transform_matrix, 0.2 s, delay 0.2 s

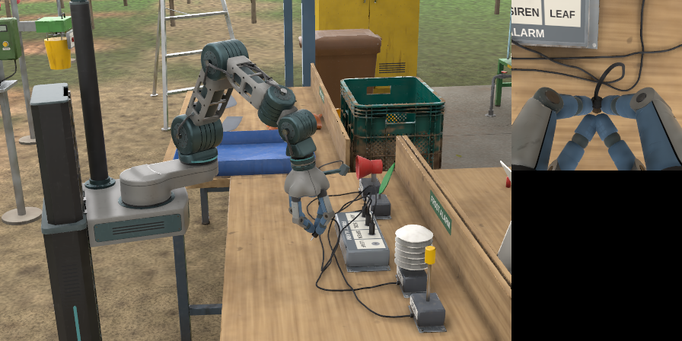R 436 -329 129, 12 -5 -99, -82 -56 -7, 8, tips 0 -19 156, 19 0 156, 0 8 152, -10 0 152. Base. Camera -72 -1852 847, 22 92 -33, 97 -25 -4
matrix: 0.555 -0.823 0.123 0.436 -0.825 -0.564 -0.050 -0.329 0.111 -0.073 -0.991 0.129; gripper: 0.008; thumb: 0.000 -0.019 0.156; index: 0.019 0.000 0.156; middle: 0.000 0.008 0.152; ring: -0.010 0.000 0.152
base: 0.000 0.000 0.000

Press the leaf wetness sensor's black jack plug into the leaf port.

matrix: 0.428 -0.742 0.516 0.528 -0.821 -0.558 -0.122 -0.311 0.378 -0.371 -0.848 0.120; gripper: 0.000; thumb: 0.000 0.002 0.144; index: -0.013 0.000 0.134; middle: 0.000 -0.014 0.136; ring: 0.012 0.000 0.136
